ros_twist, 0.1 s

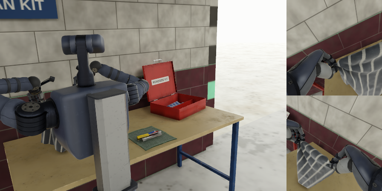R 546 -164 368, 17 32 -93, 97 11 22, 0, tips 16 40 125, 22 49 125, 8 48 126, -13 47 121, -28 49 109. L 585 36 324, 22 -26 -94, -97 3 -24, 0, tips 17 -45 122, 21 -59 126, 4 -56 124, -12 -52 122, -28 -54 109. Base. Camera -832 430 697, 74 -62 -25, -65 -76 -4

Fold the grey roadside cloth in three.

right_twist: {linear: {x: -0.051, y: -0.005, z: -0.067}, angular: {x: 0.03, y: 0.13, z: 0.00}}
right_gripper: {position: 0.000}
right_thumb: {thumb_x: 0.000, thumb_y: 0.000, thumb_z: 0.000}
right_index: {index_x: 0.000, index_y: 0.000, index_z: 0.000}
right_middle: {middle_x: 0.000, middle_y: 0.000, middle_z: 0.000}
right_ring: {ring_x: 0.000, ring_y: 0.000, ring_z: 0.000}
right_little: {little_x: 0.000, little_y: 0.000, little_z: 0.000}
left_twist: {linear: {x: -0.066, y: -0.015, z: -0.052}, angular: {x: 0.01, y: 0.08, z: 0.01}}
left_gripper: {position: 0.000}
left_thumb: {thumb_x: 0.000, thumb_y: 0.000, thumb_z: 0.000}
left_index: {index_x: 0.000, index_y: 0.000, index_z: 0.000}
left_middle: {middle_x: 0.000, middle_y: 0.000, middle_z: 0.000}
left_ring: {ring_x: 0.000, ring_y: 0.000, ring_z: 0.000}
left_little: {little_x: 0.000, little_y: 0.000, little_z: 0.000}
cmd_vel: {linear: {x: 0.000, y: 0.000}, angular: {z: 0.00}}
